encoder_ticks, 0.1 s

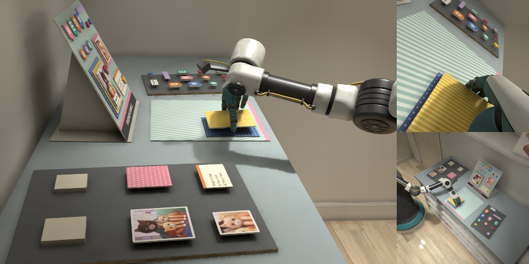R joints 31 51 65 10 -85 69, 424 -715 28, 0 0 -100, 1 -100 0, 96, tips 15 -18 120, 21 113 121, 4 110 123, -13 111 120, -28 102 104. Torso joints 273. Base. Camera 631 498 506, -9 -92 -39, -100 9 4
2401,2630,2787,2166,1076,2830,96,15,-18,120,21,113,121,4,110,123,-13,111,120,-28,102,104,273,0,0,2048

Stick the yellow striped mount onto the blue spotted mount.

2396,2624,2780,2161,1088,2835,96,15,-17,120,21,112,121,4,109,123,-13,110,120,-28,103,104,273,0,0,2048
